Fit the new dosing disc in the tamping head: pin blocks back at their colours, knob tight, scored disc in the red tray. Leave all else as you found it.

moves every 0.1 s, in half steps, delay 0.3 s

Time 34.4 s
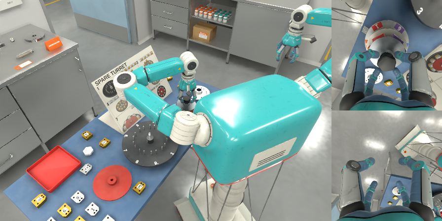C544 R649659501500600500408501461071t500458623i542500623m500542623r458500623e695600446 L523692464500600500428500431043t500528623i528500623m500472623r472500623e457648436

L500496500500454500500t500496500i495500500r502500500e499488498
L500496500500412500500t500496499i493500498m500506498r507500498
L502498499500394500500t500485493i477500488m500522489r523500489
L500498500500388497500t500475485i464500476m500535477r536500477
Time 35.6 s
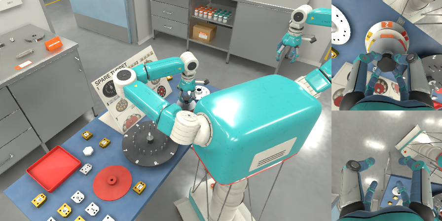C544 R649659501500600500408501461071t500458623i542500623m500542623r458500623e695600446 L523693464499600500570500429032t500523622i523500622m500477622r477500622e457643435

L502496499500388497500
L502496499500388497500
L502496499500388500500
L502496499500388500500
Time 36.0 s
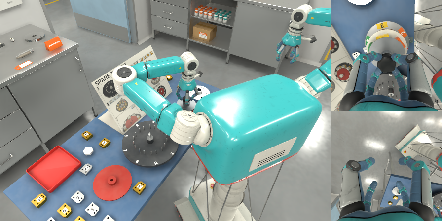C544 R649659501501600500408501461071t500458623i542500623m500542623r458500623e695599446 L523693464500600500599500515032t500523622i522500622m500477622r477500622e457639434

L502496499502388499500
L502496499502388499500e502480496
L502496499500386500500
L502496499499388498500
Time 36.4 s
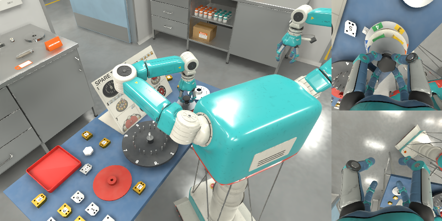C544 R649659501501600500408501461071t500458623i542500623m500542623r458500623e695599446 L523693464500600500563501578032t500523622i523500622m500477622r477500622e457637434

L502496499500388497500
L502496499502388499500
L502496499500390500500e505478496
L502496499500388500500
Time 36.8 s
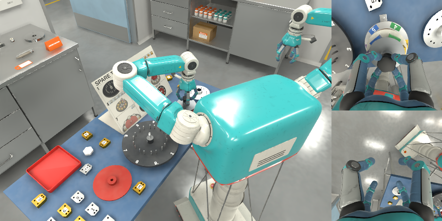C544 R649659501501600500408501461071t500458623i542500623m500542623r458500623e695600446 L522693464500600499474501597032t500523622i523500622m500477622r477500622e458633433

L502496499500388500500
L502496499500396500500
L502496499500434500500
hold
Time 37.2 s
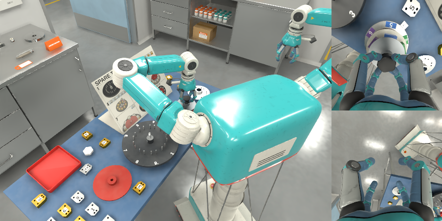C544 R649659501501600500408501461071t500458623i542500623m500542623r458500623e695600446 L523692464500600500411500546032t500523622i523500622m500477622r477500622e459629432

hold
hold
hold
L502496499500498500500t500479489i470500482m500529483r530500482
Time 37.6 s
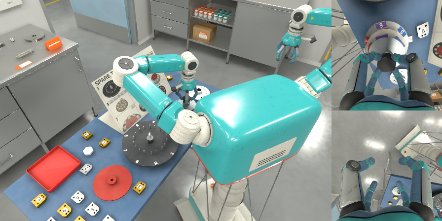C544 R649659501501600500408501461071t500458623i542500623m500542623r458500623e695600446 L523692464500600500400500508032t500523622i523500622m500477622r477500622e459628432

L502496499500496500500t500493497i488500496m500511496r511500496
Lt500501500i501500500m500499500r499500500
L500496500500506500500t500502500i502500500m500498500r498500500
L500496500500546500500t500503500i503500500m500497500r497500500
L502498499501588502500t500503500i503500500m500497500r497500500
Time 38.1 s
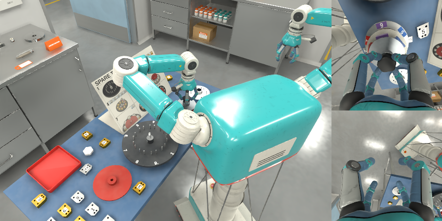C544 R649659501501600500408501461071t500458623i542500623m500542623r458500623e695600446 L523692464500600500400500507034t500524622i523500623m500477622r476500623e459628432

L500498497501608502500t500505500i506500500m500495500r495500500
L499498498500612500500
L500498500500612500500m500496500r497500500e496512501
L500498500501610502500t500501501
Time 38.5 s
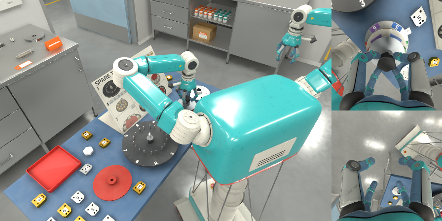C544 R649659501500600500408501461071t500458623i542500623m500542623r458500623e695600446 L523692464500600500418500557042t500528622i528500623m500473623r472500623e458631433

L502496499501610502500
L500498497500612500500r499500500
L499498498500612500500
L500498500501612502500
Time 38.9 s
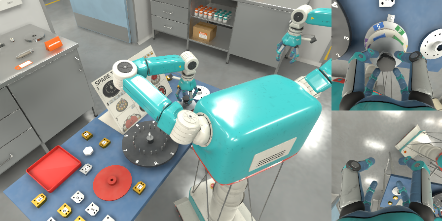C544 R649659501500600500408501461071t500458623i542500623m500542623r458500623e695600446 L523692464500600500487500599049t500531623i532500623m500469623r470500623e458634433

L502498499501612502500
L502498499500612500500e498510501
L500498497500610500500
L499498498501610502500
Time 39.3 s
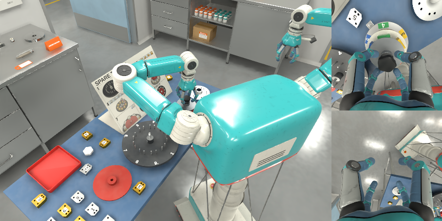C544 R649659501500600500408501461071t500458623i542500623m500542623r458500623e695600446 L523692464500600500558500582049t500531623i532500623m500469623r469500623e457637434

L500498500501610502500
L500496500501612502500
L502498499500612500500
L502498499500610500500
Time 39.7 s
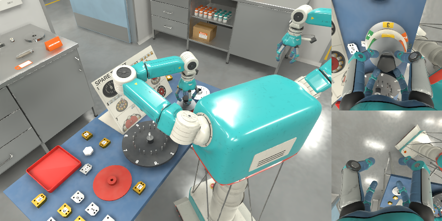C544 R649659501500600500408501461071t500458623i542500623m500542623r458500623e695600446 L523692464500600500600500502049t500531623i532500623m500469623r469500623e457640434

L499498498501612502500e501510502
L500498497501610502500
L502496499501612502500
L502498499500612503500
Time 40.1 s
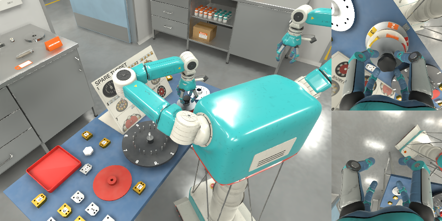C544 R649659501501600500408501461071t500458623i542500623m500542623r458500623e695600445 L523692464500600500568500427049t500531623i532500623m500469623r469500623e457643435

L500498500500612503500
L500498500500604500500e500506500
L499498498500564500500
L500498497500522500500
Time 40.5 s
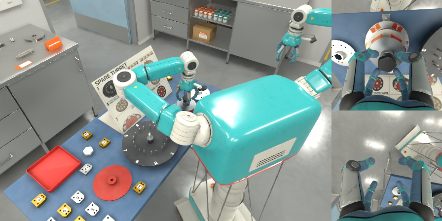C544 R649659501500600500408501461071t500458623i542500623m500542623r458500623e695600445 L523692464500600500491500400049t500531623i532500623m500469623r469500623e457646435

L502498499500504500500
hold
Lt500495500i496500500m500503500r504500500
L499496498500502500500t500494500i495500500m500504500
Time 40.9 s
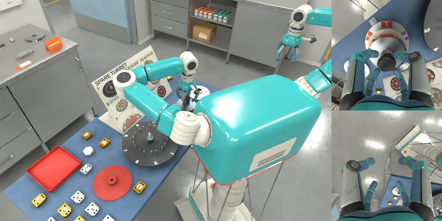C544 R649659501500600500408501461071t500458623i542500623m500542623r458500623e695600445 L523692464500600500463500407049t500531623i532500623m500469623r469500623e457646435

Lt500494500i495500500r504500501
Lt500494500i495500500m500504501r504500500
Lt500499500i495500500m500504501r505500500
Li495500500m500504500r506500500
L500498500500494500500i499500500m500506500r503500500
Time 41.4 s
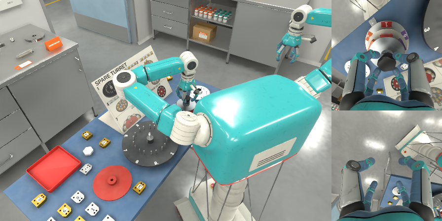C544 R649659501500600500408501461071t500458623i542500623m500542623r458500623e695600445 L523692464500600500462500408040t500526624i527500623m500472623r472500623e457646435

L500498500500454500500t500492497i491500497m500509497r508500497
L502498499500412500500t500480491i475500487m500524488r524500487
L502498499500392500500t500471483i463500475m500535476r536500475
L502496499500390500500t500470481i461500471m500538472r538500472
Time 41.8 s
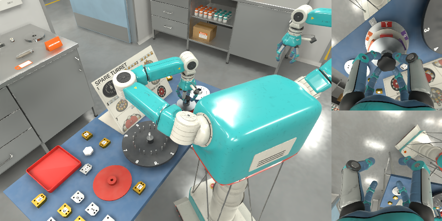C544 R649659501500600500408501461071t500458623i542500623m500542623r458500623e695600445 L523692464500600500468500405037t500526624i525500624m500475624r475500624e457646435

L502494499502388499500i462500473m500537474r537500474
L502494499500390497500t500471482e499482496
L500494500500390497500
L502494499500388500500m500537474
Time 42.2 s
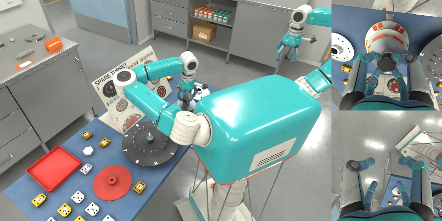C544 R649659501501600500408501461071t500458623i542500623m500542623r458500623e695600445 L523692464499600500545500411032t500523623i523500622m500477622r477500622e457644435

L502494499500390500500
L502494499499388498500
L502492499502386499500
L502492499500388500500e503478498
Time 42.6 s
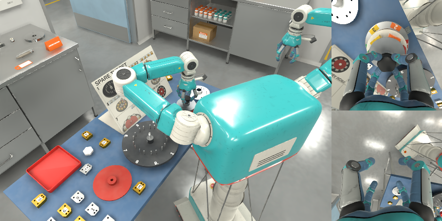C544 R649659501500600500408501461071t500458623i542500623m500542623r458500623e695600446 L523692464499600500596500473032t500522623i523500622m500477622r477500622e457641435

L502492499500390500500
L502492499502388499500
L502492499502388499500
L502492499499390498500
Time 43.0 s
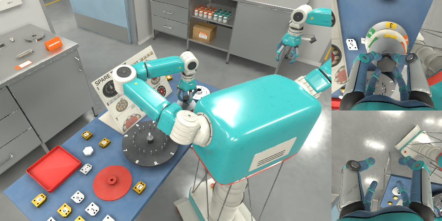C544 R649659502501600500408501461071t500458623i542500623m500542623r458500623e695600446 L523692464500600499585501553032t500523623i523500622m500477622r477500622e457637434

L502492499499388498500
L502492499502388499500e504476495
L502490499502388499500
L502492499500388500500
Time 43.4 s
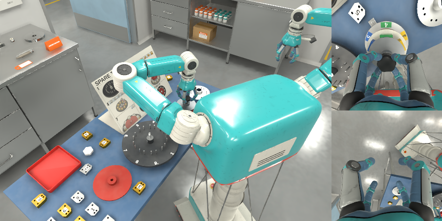C544 R649659502501600500408501461071t500458623i542500623m500542623r458500623e695600446 L523692464500600499518501598032t500523623i523500622m500477622r477500622e457635433

L499498498497388500500
L499498498499390498500
L499496498500388500500
L500496497500396500500
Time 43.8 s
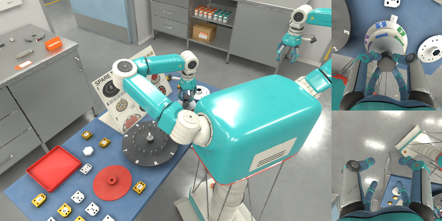C544 R649659501500600500408501461071t500458623i542500623m500542623r458500623e695600446 L523691464500600500447500585032t500523623i523500622m500477622r477500622e458631433

L502498499500436500500e503484498
L500498497500476500500
hold
hold
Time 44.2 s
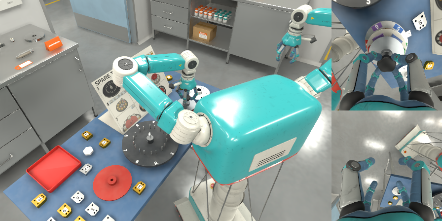C544 R649659501500600500408501461071t500458623i542500623m500542623r458500623e695600446 L523691464500600500401500514032t500523623i523500622m500477622r477500622e459627432

L500494500
L501488502500502500500i462501473r537501474
L508476504500514500500
L518470507500528500500t500472483i462501473r537501474
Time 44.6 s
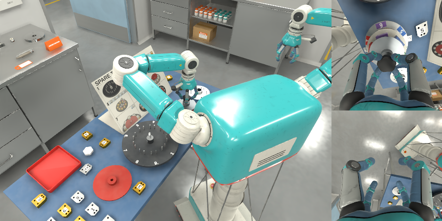C544 R649659501500600500408501461071t500458623i542500623m500542623r458500623e695600446 L523691464500600500400500509032t500523623i523500622m500477622r477500622e459627432

L527476513500544500500i462501473r537501474
L533488518500554500500i462501473r537501474
L536496518501560502500i462501473r537501474
L537498520501564502500i462501473r537501474
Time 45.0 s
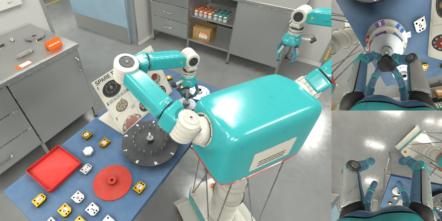C544 R649659501500600500408501461071t500458623i542500623m500542623r458500623e695600446 L525686465500600500403500524032t500523623i523500622m500477622r477500622e462625434

L539498519500564500500i462501473r537501474
L539498519500564500500i462501473r537501474
L537498520500564500500i462502473r537502474
L537496520500566500500i462502473r537502474
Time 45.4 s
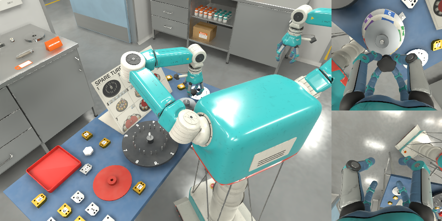C544 R649659501500600500408501461071t500458623i542500623m500542623r458500623e695600446 L532686469500600500420500560032t500523623i523500622m500477622r477500622e467627439

L539496519503566500500i462502473r537502474
L539498519503564500500i462502473r537502474
L539502519500564500500i462502473r537502474
L537506520500564500500i462502473r537502474
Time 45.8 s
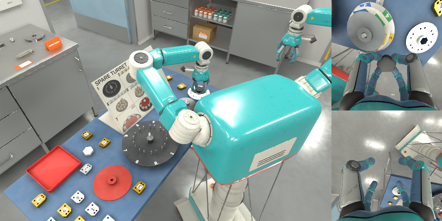C544 R649659501501600500408501461071t500458623i542500623m500542623r458500623e695600446 L541686475500600500463500593032t500523623i523500622m500477622r477500622e476631447

L537514520500564500500i462502473r537502474
L536526518500562500500i462502473r537502474
L528550514503550500500i462502473r537502474
L521572509503534500500i462502473r537502474
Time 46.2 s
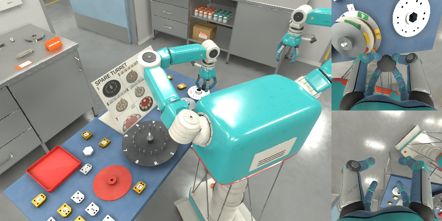C544 R649659501501600500408501461071t500458623i542500623m500542623r458500623e695600446 L549687479500600500511500599032t500523623i523500622m500477622r477500622e484634452

L511588505500518500500i462502473r537502474
L504596502i462502473r537502474
L500588500i462502473r537502474
L500574497i462502473r537502474
